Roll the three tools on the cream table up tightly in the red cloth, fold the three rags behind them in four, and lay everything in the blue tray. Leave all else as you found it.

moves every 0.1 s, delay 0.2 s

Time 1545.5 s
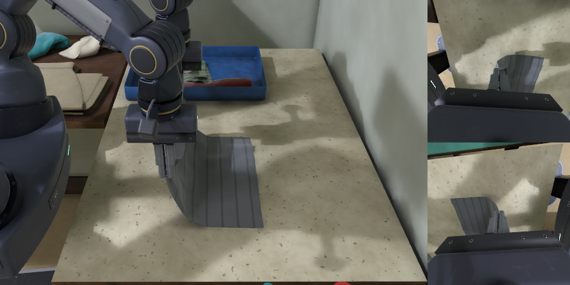C536 R480626395500600500400500500002e417527420 L481626458500600500600500499002e429518491

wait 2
R500499499500500501500 L501500500500500501500
R503499499 L502500500
R507500499500500503500 L505500500500499503500
R510501499500499505500 L507500499500498505500
R513501499501498506500 L510501499500498506500
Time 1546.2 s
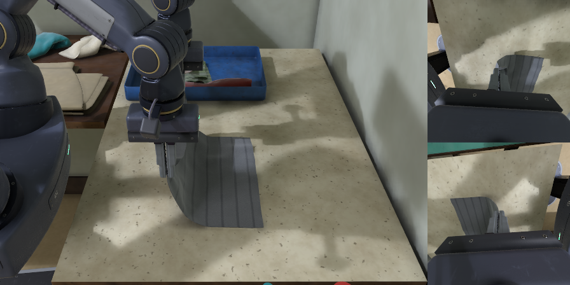C536 R481625395499600500400499500002e420527420 L481626458499600500600501499002e430519491

R515501498501498507500 L512501500501498507500
R516501498501499507500 L512501500501499507500
R516502499500499506500 L512501499500499507500
R515503499500499506500 L512502499500499506500
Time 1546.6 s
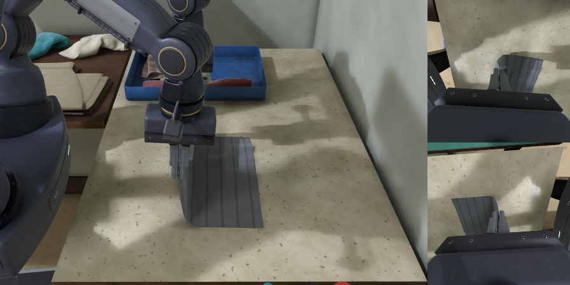C536 R487626395490599500401490498002e430530419 L486626459490599501599510502002e437523490

R514503499500499506500 L512503500500499506500
R515503499500500506500 L512504500500499506500
R514504500500500506500 L513504500500500506500
R514505499500500506500 L513504500500500506500
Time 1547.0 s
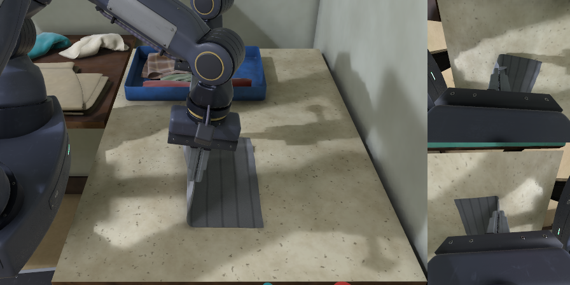C536 R494627394481598500402481497002e440535417 L491627458481598500598519504002e445529489

R514505499501500506500 L513504499500500506500
R514505499501500505500 L512505499500500505500
R514505500500500505500 L512506499501500505500
R513506500500500505500 L511506500501500505500
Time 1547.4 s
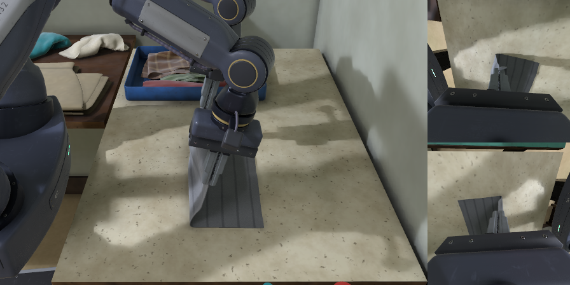C536 R500629394472596501404472497002e449540415 L497629458472596500596528504002e452535487

R512508500500500505500 L511507500500500505500
R511508499500500504500 L510508500500500505500
R510509499500500504500 L509509500500500504500
R510509499501500504500 L509509499500500504500
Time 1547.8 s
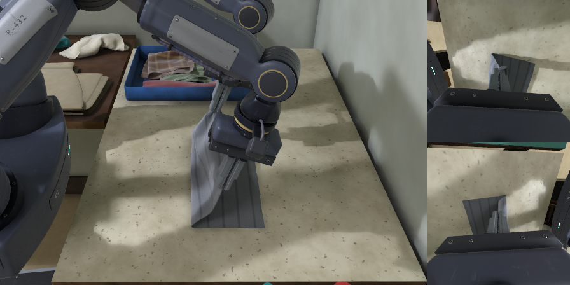C536 R506633394466594500406466497002e457547413 L502632458465594500594535504002e458542484

R510509499501500505500 L509509499500500504500
R510509500500500504500 L509509499500500504500
R510510500500500504500 L509510500500500504500
R509510500500500504500 L508511500500500504500
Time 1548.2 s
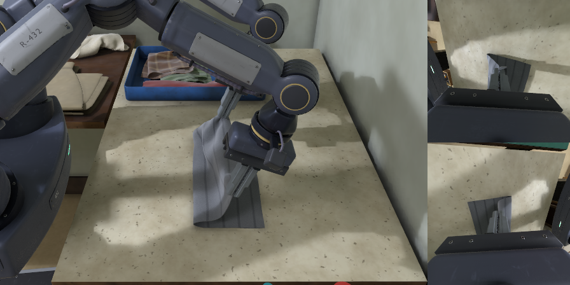C536 R510636394459591501409459496002e464553410 L506636458460591500591540504002e464550482

R509512499500501504500 L508512500500500504500
R509513500500500503500 L508513500500500503500
R508513500500500503500 L507512500500500503500
R506511500500500503500 L505511500500500503500
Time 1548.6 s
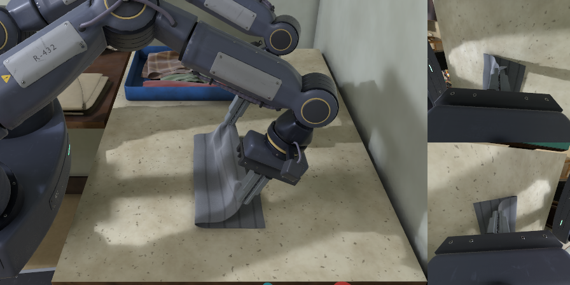C536 R514641394454589501411454497002e470561407 L510641458454589500589546504002e468559479

R505510499 L504510499
R504507499500500501500 L503507499500500502500
R502504499500500501500 L502504500
R501501500
